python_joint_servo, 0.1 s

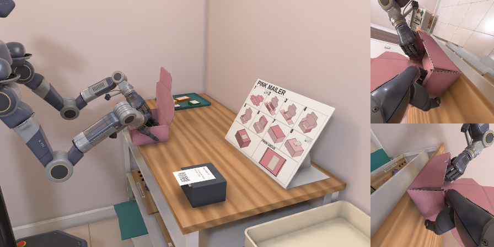R joints 0 29 -1 91 35 -77 -92, 595 -99 883, 66 -4 -75, 9 100 3, 31, tips 15 24 124, 21 70 126, 4 70 126, -13 70 122, -27 73 109. L joints 24 45 -32 78 57 -82 -86, 601 126 881, 49 -2 -87, 4 100 0, 38, tips 15 -21 125, 21 -74 126, 4 -73 126, -12 -72 121, -28 -77 109. Torso joints 530. Base. Camera 300 -1234 1419, 33 86 -38, 93 -36 0
right.servo_j([-0.001, 0.502, -0.015, 1.596, 0.619, -1.345, -1.608])
right.gripper.move(0.031)
right.move_thumb(0.015, 0.024, 0.124)
right.move_index(0.021, 0.070, 0.126)
right.move_middle(0.004, 0.070, 0.126)
right.move_ring(-0.013, 0.070, 0.122)
right.move_little(-0.027, 0.073, 0.109)
left.servo_j([0.416, 0.779, -0.554, 1.357, 0.989, -1.438, -1.501])
left.gripper.move(0.038)
left.move_thumb(0.015, -0.021, 0.125)
left.move_index(0.021, -0.074, 0.126)
left.move_middle(0.004, -0.073, 0.126)
left.move_ring(-0.012, -0.072, 0.121)
left.move_little(-0.028, -0.077, 0.109)
torso.move(0.530)
base.move(0.000, 0.000, 0.000)

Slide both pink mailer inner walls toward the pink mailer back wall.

right.servo_j([-0.001, 0.502, -0.015, 1.595, 0.619, -1.343, -1.609])
right.move_index(0.021, 0.070, 0.125)
left.servo_j([0.455, 0.682, -0.545, 1.440, 0.975, -1.333, -1.614])
left.gripper.move(0.020)
left.move_thumb(0.016, -0.031, 0.122)
left.move_index(0.021, -0.067, 0.124)
left.move_middle(0.004, -0.071, 0.125)
left.move_ring(-0.012, -0.070, 0.121)
left.move_little(-0.028, -0.072, 0.109)
